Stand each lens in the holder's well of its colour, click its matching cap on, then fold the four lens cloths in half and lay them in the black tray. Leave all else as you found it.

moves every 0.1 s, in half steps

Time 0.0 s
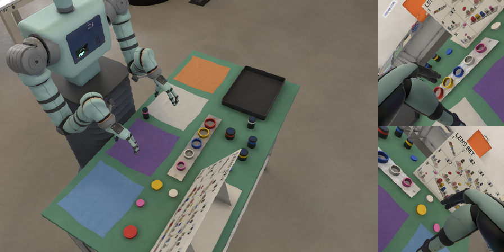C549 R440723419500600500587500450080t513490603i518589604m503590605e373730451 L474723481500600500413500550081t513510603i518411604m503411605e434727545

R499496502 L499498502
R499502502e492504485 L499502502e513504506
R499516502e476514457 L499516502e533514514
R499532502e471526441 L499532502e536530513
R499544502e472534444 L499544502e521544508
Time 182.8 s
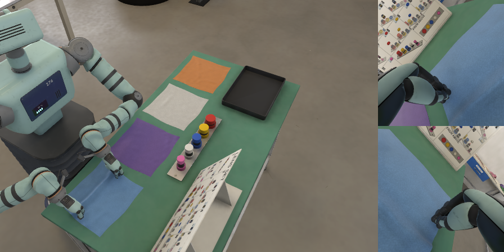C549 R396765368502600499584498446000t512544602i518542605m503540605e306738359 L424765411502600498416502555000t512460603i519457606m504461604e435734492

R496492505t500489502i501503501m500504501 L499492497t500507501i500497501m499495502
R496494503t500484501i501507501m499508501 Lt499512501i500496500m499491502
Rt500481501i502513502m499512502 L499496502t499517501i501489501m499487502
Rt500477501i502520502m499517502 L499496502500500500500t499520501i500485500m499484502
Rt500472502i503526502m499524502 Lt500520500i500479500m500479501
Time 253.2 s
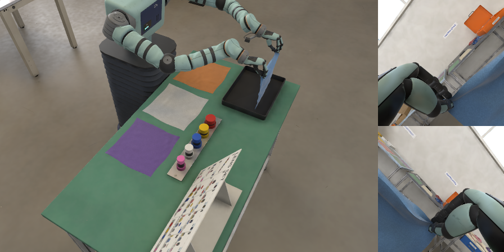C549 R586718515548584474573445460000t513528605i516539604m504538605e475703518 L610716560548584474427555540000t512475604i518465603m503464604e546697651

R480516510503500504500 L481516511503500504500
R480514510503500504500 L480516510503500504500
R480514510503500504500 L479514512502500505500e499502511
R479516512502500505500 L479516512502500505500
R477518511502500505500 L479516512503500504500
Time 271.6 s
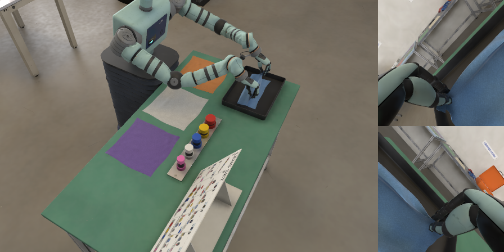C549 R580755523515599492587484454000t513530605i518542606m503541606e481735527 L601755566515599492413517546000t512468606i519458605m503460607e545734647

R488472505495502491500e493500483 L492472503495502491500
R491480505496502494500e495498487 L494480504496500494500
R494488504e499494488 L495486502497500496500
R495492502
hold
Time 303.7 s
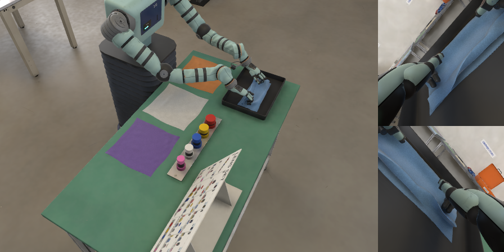C549 R570772526516598491586482453000t554580567i519567588m504571594e468729535 L591772565516598491414518548000t554419567i520432588m504429593e520737640

R492498503m499497500e501496494
R493500501
R495500502502500501500
hold
R497498501
hold
Rm501499501
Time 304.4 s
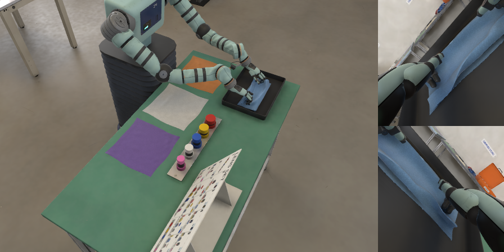C549 R569772526516598492586482453000t554580567i519567588m504570593e468729534 L591772565516598491414518547000t554419567i520432588m504430593e520737640

R497496501 L497496501
R497492501 L498492499
R500486500 L500484500
R500478500m500501500 L500478500m500499500
R498472499 L500474500
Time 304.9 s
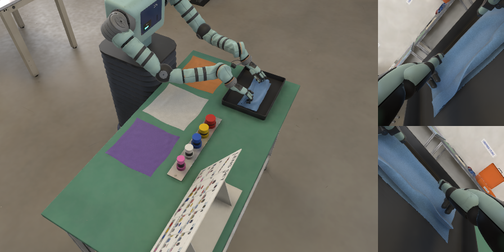C549 R569769526515599492586483453000t554580567i519567588m505570594e468729534 L592769565515598491414518547000t554419567i520432588m504430594e520737640

R498470499m500501499 L500470500e512488497
R502470496498500499500 L504468497499500497500
R507468495495500496500 L507468495498500495500
R511464492495500491500 L512464495495500491500
R514460489495500488500 L516462494495500488500
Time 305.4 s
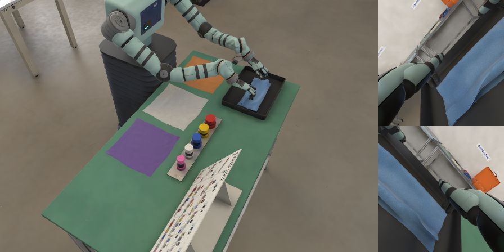C549 R572761524520597489585478453000t554580567i519567588m504570593e469727532 L594760564520597489415523547000t554419567i520432588m504429594e522735639

R515460487493500488500 L519460494493500488500
R515460487492500485500 L520460492491500487500
R515462487492500485500 L518462491493500488500
R512466488493500488500 L514466494495500488500
R508474493495500493500 L511474496495500491500
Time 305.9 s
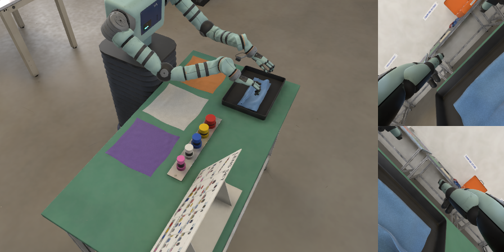C549 R577751520531594483582465455000t554580567i519567588m504570593e470725531 L600751562531594483418535545000t554419567i520432588m504429594e524733639

R504482495498500495500 L506482496496500494500
R501490498499500497500
hold
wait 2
Lt506508504i499498505m500499500
Lt510530520i499491514m500495505
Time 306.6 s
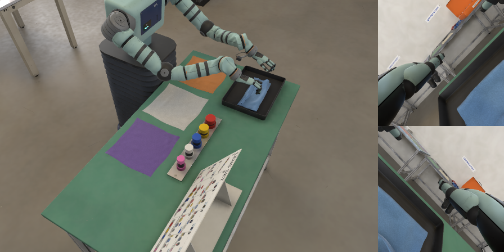C549 R578750520532593482581463455000t554580567i519567588m504570593e470724530 L601750561533593482419537545000t557422569i519431591m504429594e525732639

Lt497557534i499482516m500491508
Lt466576534i499480510m500485510
Lt454566521i499488503m499486507
L499496502i499497500
Lt478520498
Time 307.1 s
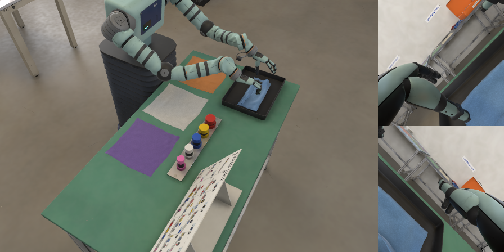C549 R578750520532593482581463455000t554580567i519567588m504570593e470724530 L601750561533593482419537545081t521504605i518411604m503411605e525732639

L497496501t490509497
Lt495505499
Lt496503499
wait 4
Rt504496504i500502504m500501501
Rt510475517i499508512m499503503
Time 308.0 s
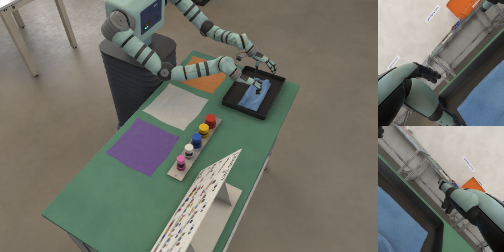C549 R578750520532593482581463455000t555579567i519568589m504570593e470724530 L601750561533593482419537545081t513511603i518411604m503411605e525732639

Rt501448531i499517515m499511509
Rt473427535i499517512m499516511
Rt455432523i499516503m500516508
Rt456452509i499505501
Rt476478500
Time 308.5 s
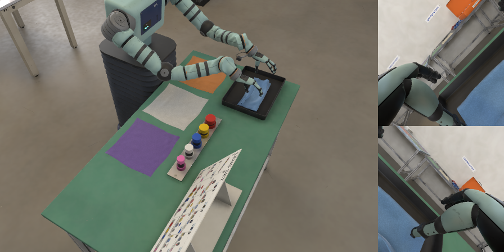C549 R578750520532593482582463455076t525501606i518590604m504589605e470724530 L601750561533593482419537545081t513511603i518411604m503411605e525732639

Rt492488497
Rt494495498
Ri500501500
hold
hold
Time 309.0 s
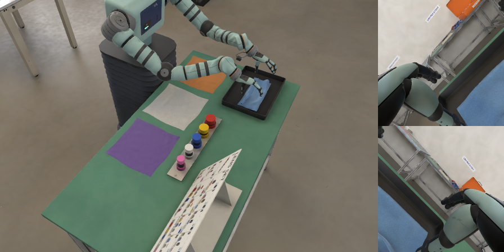C549 R578750520532593482581463455080t513490603i517589604m504590605e470724530 L601750561533593482419537545081t513511603i518411604m503411605e525732639

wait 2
R497494501 L497494501
Re503506493 Le507506499
R497494501e504518491 L497494501e510516498
Re506528492 Le511526496
Re509532491 L500492500e512530493
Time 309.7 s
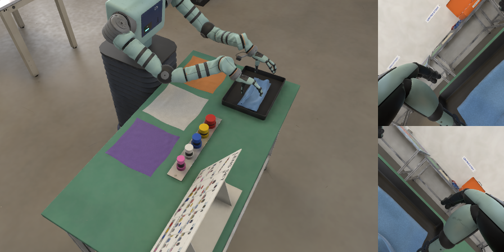C549 R578750520532593482582463455080t512490603i517589604m504590605e471728529 L601750561533593482419537545081t513511603i518411604m503411605e526736639

R497494501e512538490 Le515536492
Re513540491 Le515538492
Re513540491 Le514538489
Re514536494 L497494501e514534489
R497496501e514532494 Le512530488
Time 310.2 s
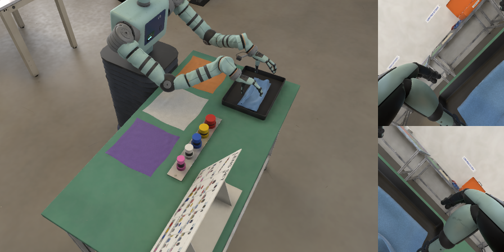C549 R578750520532593483582463455080t512490603i517589604m504590605e474739527 L601750562532593482419537545081t513511603i518411604m503411605e530747637

R497496501e512524495 L498496499e512524490
R497498501e508516497 L498500499e508516493
Re505506498 L497498501e504506495
hold
hold
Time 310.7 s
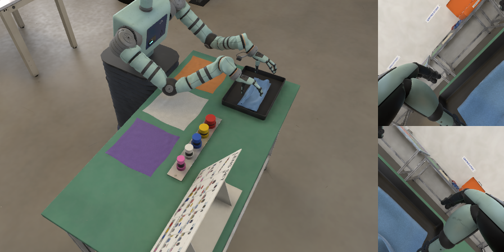C549 R578749520533593482581463455080t512490603i517589604m504590605e475744526 L601750561533593482419537545081t513511603i518411604m503411605e532751636

hold
hold
hold
hold
hold
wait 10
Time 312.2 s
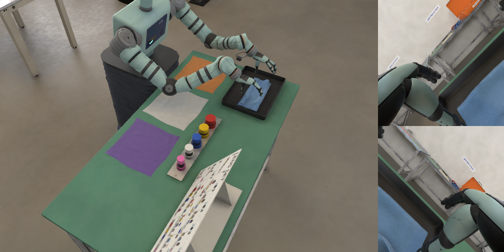C549 R578750520532593482581463455080t512490603i517589604m504590605e475744526 L601750561533593482419537545081t513511603i518411604m503411605e532751636

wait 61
Rt500502501i500499501m500498501 Lt500498501i500501501m500502500
R500496500t500503501i500497501m500497500e504488491 L500496500501500503500t500497501i500502501m500503500
R503496499503500504500e509480486 L501496498502500505500t500497501
R504496497504500506500t500505501i500496501e512478490 L502496496504500506500i500502500m500503500
R504498495504500506500i500498500e511478492 L504496495505500507500i500501500m500501500
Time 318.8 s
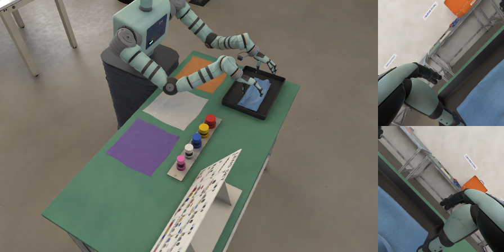C549 R579750520530594484583466455079t512494604i517585606m504587605e476741524 L602750561529595484417533546081t513508604i518414605m503414605e532749634

R504496495504500506500t500508502i500496501m500498501e512476493 L506494496505500509500t500494502i500503501m500503501
R504496497504500506500t500504500i500497500m500494500e512478497 L506494496505500509500t500498500i500503500m500503500
R504494497504500506500t500504500i500496500 L506496496506500510500t500494500i500505500m500505500
R504496495505500507500 L506496496506500510500m500504500
R504496495505500507500t500502499i500497499m500495500 L506496496505500509500t500496500i500503500m500505500
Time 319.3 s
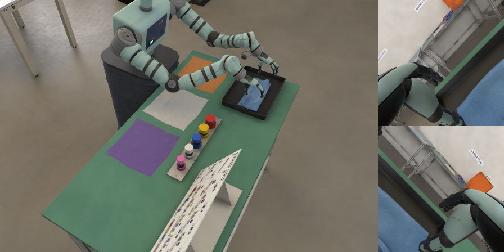C549 R581750518523597488584474453068t513500605i517580606m504581605e479736523 L604750560520597489415522547070t513502604i518420605m503419605e535744630

R504496497504500506500t500503499i500497499m500495500 L506496496505500509500t500495500i500505500m500505500
R504496497504500506500t500504500i500496500m500495500 L506494496505500507500t500495500m500505500
R504496495504500506500t500506500i500494500m500495500 L504494497505500507500t500495500i500504500m500505500
R504496495504500506500t500506500i500494500m500495500 L504494497505500507500t500495500i500504500m500505500
R504494497504500506500t500505500m500495500 L501496498504500506500t500498500i500501500m500501500
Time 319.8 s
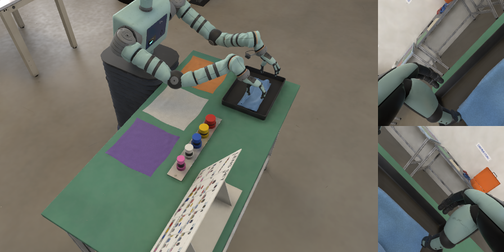C549 R582750517517598491586481452053t513507604i517572605m504573605e482731525 L606750559512599494413513548057t513495605i517426605m503426605e537738626

R504496497504500506500t500505500i500495500m500495500 L500496500t500494500i500504500m500501500
R505496498504500506500t500505500i500495500m500495500 Lt499500500i500499500
R504496497504500506500t500505500i500495500m500495500 L497496501500500500500t500496500i500502500m500502500
R501494498t500502500i500499500m500499500 Lt499500500
R498496499501500503500t500506500i500496500m500498500 Lt500496500i500502500m500501500
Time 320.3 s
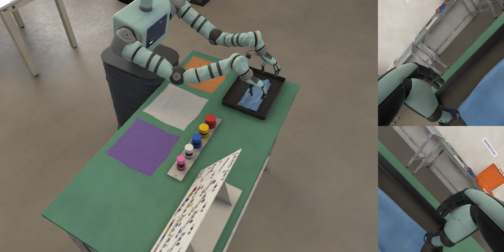C549 R584750516512599494587487452042t513512604i517567605m504568605e485726526 L606750559511599494413512548052t513492605i517428605m503428605e537737625

Rt501500500i501499500m499500500 Lt500501500m500501500
R497496501t500504500i500497500m500498500
Rt500499500i500501500
Lt500501500
Ri500501500
Rt500499500 Le519484516
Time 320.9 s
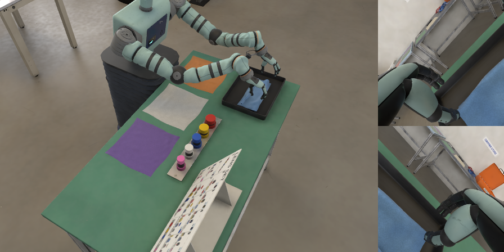C549 R584750516511599494587488452039t513514604i517566605m504566605e486725527 L606750558511599494413512548052t513493605i517428605m503428605e537737625

Le533470534
L499496502e537462538
Le536456535
Le533452532
L497494501e529448527
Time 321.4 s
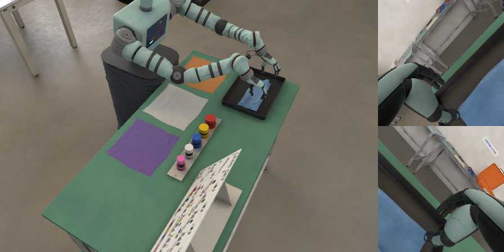C549 R584750516511599494587488452040t513513604i517566605m504566605e486725527 L606750558512599494413513548052t512493605i517428606m503428605e546728636

Le525446521
Le518456513
L498496504
hold
hold
hold
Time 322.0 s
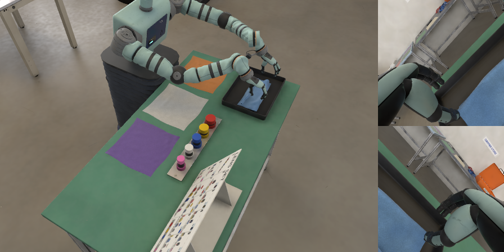C549 R584750516511599494587488452040t513513604i517566605m504566605e486726526 L606750559511599494413513548052t512493605i517428606m503428605e550720640

R496494500 L496494500
R496492500e506506496 L496492500e504504495
Re510518494 Le511512496
R497496501e512528493 Le515522496
Re513530491 L500492500e517524497
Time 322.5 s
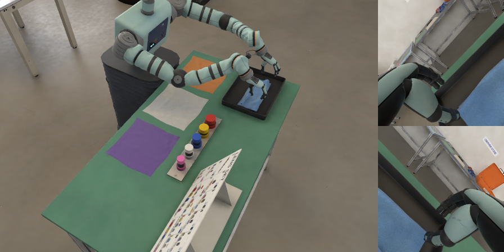C549 R584750516511599494587488452040t513513604i517566605m504566605e487730525 L606750559511599494413512548052t512493605i517428606m503428605e552722641

Re516534490 Le518528495
Re518536491 Le521530494
Re520536492 Le521530494
Re521534493 L497496501e519530494
R497496501e519530494 Le517526493
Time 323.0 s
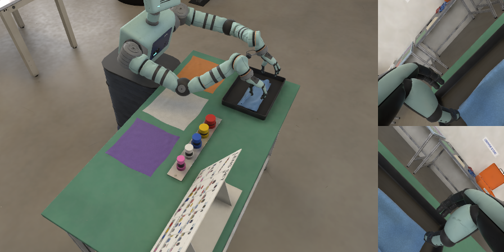C549 R584750516511599494587488452040t513513604i517566605m504566605e492741522 L606750559511599494413513548052t512493605i517428606m503428605e558730641

Re518524495 L496496500e513522491
R496498500e512516497 Le511518492
Re507510499 L496498500
L497498501
hold
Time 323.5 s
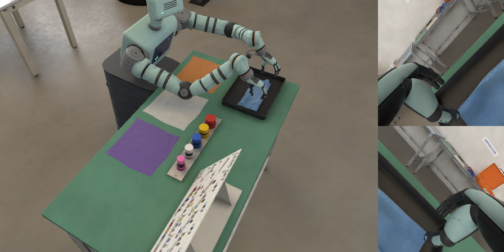C549 R584750516511599494587487452040t513513604i517566605m504566605e494746522 L606749559511599494413513548052t512493605i517428606m503428605e560734640

hold
R497500501
hold
hold
R498502499502500501500 L497502501501500503500m500501500
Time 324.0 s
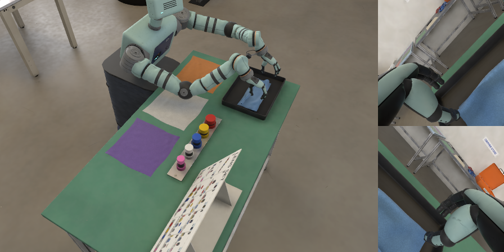C549 R584750516511599494587488452040t513513604i517566605m504566605e494746522 L606750559511599494413512548052t512493605i517428606m503428605e560734640

R500508496503500504500t500501500 L498510499503500504500t500498500i500502500m500503500
R503518493504500506500i500499500m500499500 L502520496504500506500t500496500m500501500
R507528490505500509500m499500500 L504528497505500509500t500493500i500504500m500502500
R510532489506500510500t500505500i500497500m500498500 L505532498506500510500t500497500m500503500
R508534488505500509500t499500500i501500500m499500500 L505534498506500510500t500497500
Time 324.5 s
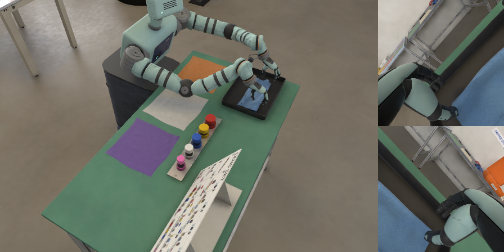C549 R586757514503600499587497452036t513516604i517564605m503565605e495743523 L608758558503600499412503548044t513488605i517432606m503431605e559736637

R504530491504500506500t500504500i500498500m500498500 L504532497505500509500t500500499i500502500
R500526496503500504500t500498500i500501500m500499500 L501528498t500497500i500502500
R498524499 L498522499t500501500i500501500
R497520501t500498500 L496518500t500501500
R497514501500500500500 L496514500
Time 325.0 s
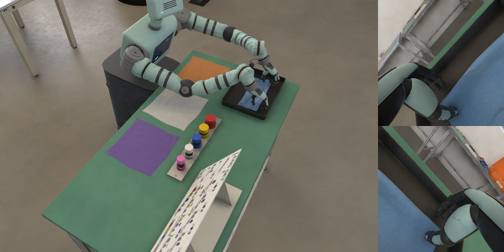C549 R587765513500600500588500452037t512515604i518565605m503564605e496743523 L608765558500600500412500548042t513488604i517434606m503433605e559738636

R495512502 L497510501
R495510502 L497508501
R496506500 L497506501
R496504500i500499500 L497504501
hold
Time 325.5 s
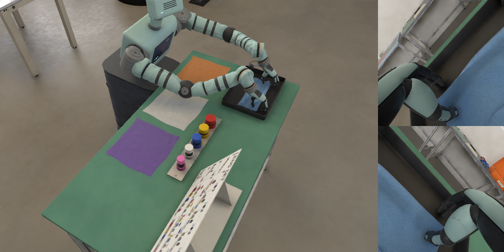C549 R587767513500600500588500452037t513515604i518564605m503564605e495745523 L608767558500600500412500548042t513488604i517434606m503433605e558740636

hold
Rt500503500i500497500m500497500 Lt500497501i500504500m500504500
R497498501t500505500i500495500m500495500 Lt500495501i500505500m500505500
Lt500495500i500506500m500505500
Rt500505500i500496500m500495500 L497500501t500495500i500506500m500505500
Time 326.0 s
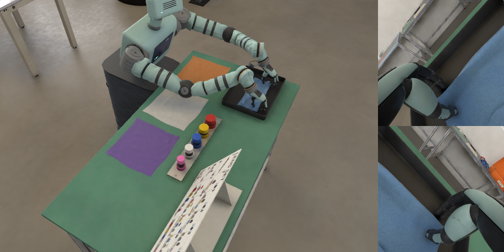C549 R587767513500600500588500452028t513518604i518559605m503559605e495745523 L608767558500600500412500548035t513486605i517439606m503438605e558740636

Rt500504500i500496500m500495500 Lt500494500i500506500m500505500
Rt500504500i500496500m500495500 Lt500495500i500506500m500505500
Rt500505500i500496500m500495500 Lt500494500i500506500m500505500
Rt500505500i500496500m500495500 Lt500493500i500506500m500505500
Rt500505500i500496500m500495500 Li500506500m500505500
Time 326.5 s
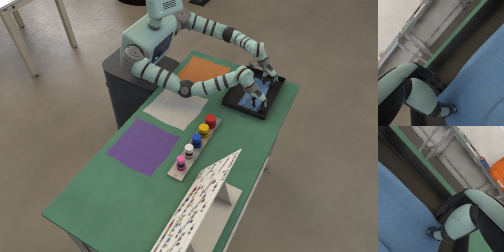C549 R587767513500600500588500452017t513523605i517554605m504552605e495745523 L608767558500600500412500548024t512482605i517447606m503445605e558740636

Rt500505500i500496500m500495500 Lt500492500i500506500m500505500
Rt500506500i500495500m500495500 Lt500491499i500506500m500505500
Rt500506500i500495500m500495500 Lt500491499i500507500m500505500
Rt500506500i500495500m500495500 Lt501490499i500507500m500506500
Rt500507500i500495500m500495500 Li500508498m500506499
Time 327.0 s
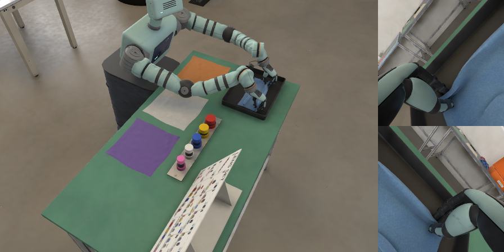C549 R587767513500600500588500452006t513529605i518548606m503546606e495745523 L608767558500600500412500548007t512474605i517456606m503452606e558740636

Rt500507499i500494500m500494500 Lt501493500i500508498m500506500
Rt500508499i500493499m500494499 Lt500498499m500506499
Rt500508499i500493498m500493499 Li500502499m500505500
Ri500493498m500499499 Lm500506500
Rt500505498i500496498m500497498 Lt501492498i500503499m500501499
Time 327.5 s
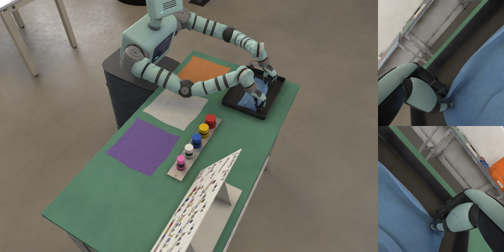C549 R587767513500600500588500452000t512533606i518544606m503543606e495745523 L608767557500600500412500548003t512474605i518459605m503459606e558740636

Rt501510496i499492497m501495497 Lt501488497i499505498m500501498
Rt501513495i499490496m501493497 Lt502486497i499507498m500502498
hold
hold
Ri498492497
Lt502488496
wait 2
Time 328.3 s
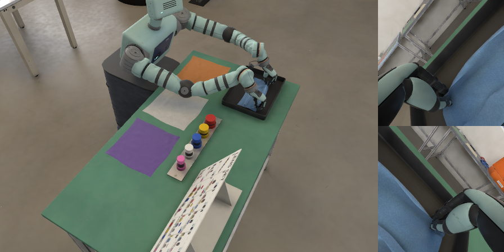C549 R587767513500600500588500452000t513533605i518543606m504542606e495745523 L608767558500600500412500548000t511470604i518457606m503458605e558740636

Li499509497
hold
hold
Lm501503498
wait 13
L499498502
R495498502
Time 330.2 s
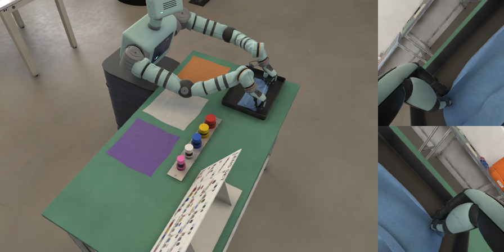C549 R587767513500600500588500452000t513533605i518543606m504542606e495745523 L608767558500600500412500548000t511470604i518459605m504457605e558740636

R494494504 L497494501
R492490503499500497500 L497490501499500497500
R492486503 L497486501
R492484503497500496500 L495484502497500496500
R492482503498500495500 L495482502497500496500
